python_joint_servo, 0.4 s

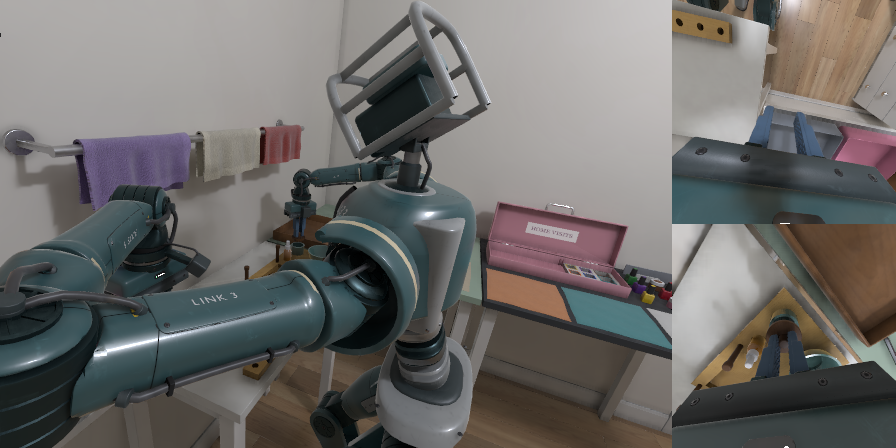R joints 104 70 -116 90 -85 76 -132, 458 -437 100, 1 1 -100, -50 -87 -1, 13. L joints 121 68 -112 127 -77 89 -123, 350 270 206, 1 0 -100, 0 100 0, 30. Torso joints 358. Base. Camera -58 582 586, 32 -88 -36, -92 -38 10
right.servo_j([1.812, 1.217, -2.026, 1.572, -1.482, 1.335, -2.297])
right.gripper.move(0.013)
left.servo_j([2.107, 1.195, -1.950, 2.219, -1.350, 1.547, -2.155])
left.gripper.move(0.030)
torso.move(0.358)
base.move(0.000, 0.000, 0.000)

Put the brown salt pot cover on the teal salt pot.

right.servo_j([1.774, 1.211, -2.033, 1.565, -1.492, 1.292, -2.295])
right.gripper.move(0.009)
